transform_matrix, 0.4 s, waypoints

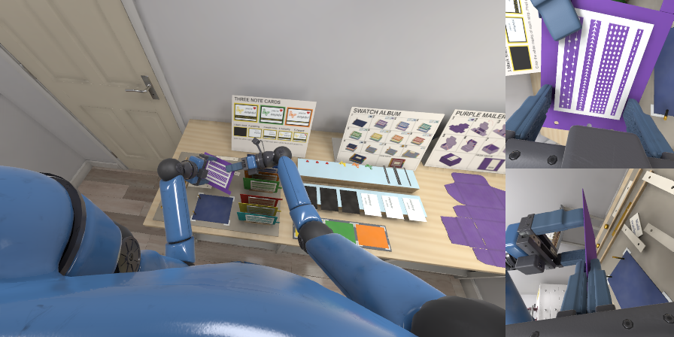R 495 192 201, -23 91 -34, 55 -16 -82, 5. L 482 282 182, 56 -21 -80, -77 21 -60, 94. Base. Head 11 57. Camera 99 14 860, 53 11 -84, 20 -98 0
right matrix: 0.802 0.552 -0.230 0.495 0.374 -0.163 0.913 0.192 0.466 -0.818 -0.337 0.201; gripper: 0.005
left matrix: -0.298 -0.770 0.564 0.482 -0.954 0.214 -0.213 0.282 0.043 -0.601 -0.798 0.182; gripper: 0.094
base: 0.000 0.000 0.000
head: 0.199 0.999

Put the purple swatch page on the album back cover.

right matrix: 0.801 0.552 -0.230 0.495 0.373 -0.161 0.914 0.192 0.468 -0.818 -0.335 0.201; gripper: 0.000
left matrix: -0.298 -0.771 0.563 0.482 -0.954 0.214 -0.212 0.282 0.043 -0.600 -0.799 0.182; gripper: 0.070
head: 0.198 0.999
